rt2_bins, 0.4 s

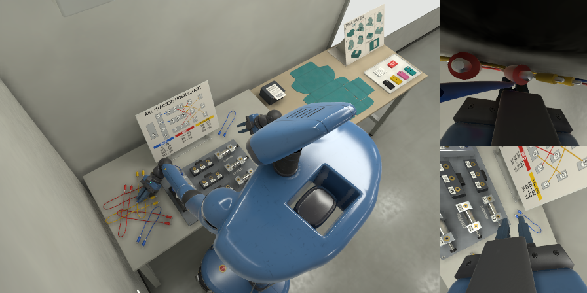R 432 -282 234, 60 30 -74, 79 -37 49, 22. L 570 306 22, -6 87 -48, -100 -7 0, 12. Base. Camera -149 500 1586, 36 -39 -85, -70 -72 4

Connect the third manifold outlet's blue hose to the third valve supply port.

0 128 128 128 128 128 128 196 128 128 138 128 128 128 255 128 128 128
